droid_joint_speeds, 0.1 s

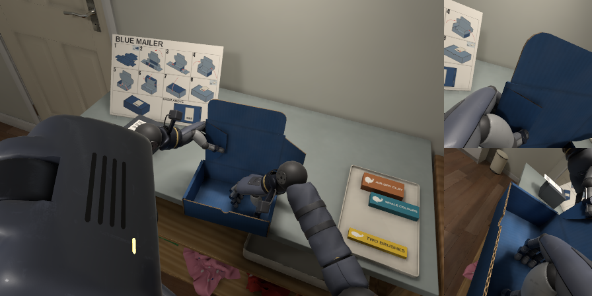R joints 45 24 -48 91 69 -75 -33, 523 -35 817, 0 0 -100, 19 98 0, 51, tips 18 13 125, 21 78 125, 4 80 125, -12 81 122, -27 83 109. L joints 38 38 -38 105 48 -45 75, 610 83 946, 16 -83 -53, -98 -19 0, 7, tips 16 -32 123, 21 -54 125, 4 -54 125, -13 -53 122, -28 -54 109. Torso joints 644. Base. Camera -27 -184 1601, 67 28 -69, 40 -92 1

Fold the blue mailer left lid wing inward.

[0.00, 0.00, 0.00, -0.01, 0.00, 0.00, 0.00, 0.46, 0.000, 0.000, 0.000, 0.000, 0.000, 0.000, 0.000, 0.000, 0.000, 0.000, 0.000, 0.000, 0.000, 0.000, 0.000, 0.00, 0.00, 0.00, -0.01, 0.00, 0.00, -0.01, 1.00, -0.001, 0.015, 0.001, 0.000, -0.020, 0.008, 0.010, -0.010, 0.003, 0.000, 0.000, 0.000, 0.007, -0.010, 0.004, 0.000, 0.000, 0.000, 0.00]
